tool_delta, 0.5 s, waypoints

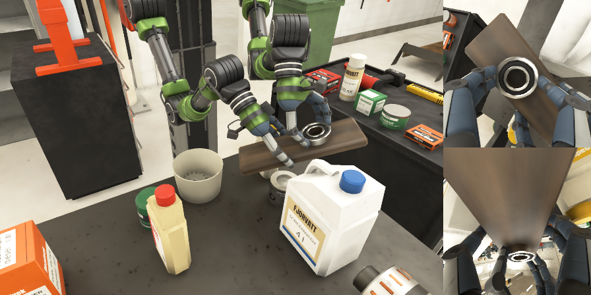R 152 449 588, 67 75 1, -1 -1 100, 93, tips 0 -58 146, 12 53 147, -12 53 147. L 218 400 589, 53 84 -15, -64 28 -71, 64, tips 0 41 145, 12 -41 146, -12 -40 146. Camera 1601, -1 61 80, 100 1 0

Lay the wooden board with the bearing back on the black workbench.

R580513436504513504485t500536498i500474498m500464495 L435559464485488502485t500483497i500513498m500512498
